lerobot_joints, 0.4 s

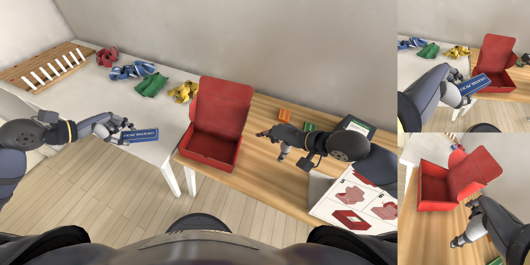R joints -18 71 3 137 57 -49 14, 396 -256 953, 12 7 -99, 83 54 14, 69, tips 15 -11 123, 15 103 124, 7 43 74, -10 40 66, -21 40 59. L joints -15 54 19 132 86 -61 34, 394 226 1028, -9 -71 -70, -99 12 0, 24, tips 15 -20 124, 15 -73 125, 7 -45 63, -10 -43 56, -22 -42 51. Torso joints 730. Base. Head 0 55. Camera 122 1 1431, 57 0 -82, 0 -100 0
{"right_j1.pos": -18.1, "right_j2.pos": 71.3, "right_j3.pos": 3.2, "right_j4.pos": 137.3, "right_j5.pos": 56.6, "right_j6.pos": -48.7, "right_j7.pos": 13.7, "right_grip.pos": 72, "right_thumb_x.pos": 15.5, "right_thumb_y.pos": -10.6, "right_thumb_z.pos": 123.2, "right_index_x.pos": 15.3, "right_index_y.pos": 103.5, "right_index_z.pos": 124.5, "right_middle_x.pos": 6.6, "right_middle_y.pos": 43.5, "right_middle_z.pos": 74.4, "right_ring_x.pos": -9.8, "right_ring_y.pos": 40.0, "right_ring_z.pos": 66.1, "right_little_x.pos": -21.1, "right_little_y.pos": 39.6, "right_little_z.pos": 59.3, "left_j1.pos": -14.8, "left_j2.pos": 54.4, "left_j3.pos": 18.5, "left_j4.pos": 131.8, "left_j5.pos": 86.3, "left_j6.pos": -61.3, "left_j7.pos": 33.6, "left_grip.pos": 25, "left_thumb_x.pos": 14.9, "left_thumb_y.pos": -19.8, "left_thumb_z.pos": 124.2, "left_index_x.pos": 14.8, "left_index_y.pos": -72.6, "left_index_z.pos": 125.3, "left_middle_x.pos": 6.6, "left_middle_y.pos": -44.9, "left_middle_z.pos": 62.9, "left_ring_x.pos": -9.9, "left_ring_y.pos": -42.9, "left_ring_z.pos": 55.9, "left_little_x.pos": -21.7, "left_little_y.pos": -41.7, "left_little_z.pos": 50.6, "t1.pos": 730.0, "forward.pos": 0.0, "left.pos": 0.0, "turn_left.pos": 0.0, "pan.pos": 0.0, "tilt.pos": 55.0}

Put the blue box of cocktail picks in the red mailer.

{"right_j1.pos": -21.8, "right_j2.pos": 61.7, "right_j3.pos": 5.2, "right_j4.pos": 132.2, "right_j5.pos": 42.7, "right_j6.pos": -50.7, "right_j7.pos": 22.9, "right_grip.pos": 63, "right_thumb_x.pos": 14.5, "right_thumb_y.pos": -6.4, "right_thumb_z.pos": 123.9, "right_index_x.pos": 15.4, "right_index_y.pos": 99.2, "right_index_z.pos": 125.3, "right_middle_x.pos": 5.6, "right_middle_y.pos": 43.5, "right_middle_z.pos": 74.4, "right_ring_x.pos": -10.8, "right_ring_y.pos": 40.0, "right_ring_z.pos": 66.1, "right_little_x.pos": -20.9, "right_little_y.pos": 39.6, "right_little_z.pos": 59.4, "left_j1.pos": 4.2, "left_j2.pos": 54.6, "left_j3.pos": -5.8, "left_j4.pos": 131.3, "left_j5.pos": 76.8, "left_j6.pos": -60.9, "left_j7.pos": 37.7, "left_grip.pos": 10, "left_thumb_x.pos": 16.2, "left_thumb_y.pos": -34.6, "left_thumb_z.pos": 121.3, "left_index_x.pos": 17.3, "left_index_y.pos": -57.2, "left_index_z.pos": 121.9, "left_middle_x.pos": 6.6, "left_middle_y.pos": -45.0, "left_middle_z.pos": 62.9, "left_ring_x.pos": -10.0, "left_ring_y.pos": -43.1, "left_ring_z.pos": 55.8, "left_little_x.pos": -21.3, "left_little_y.pos": -41.7, "left_little_z.pos": 50.5, "t1.pos": 729.9, "forward.pos": 0.0, "left.pos": 0.0, "turn_left.pos": 0.0, "pan.pos": -0.1, "tilt.pos": 55.0}
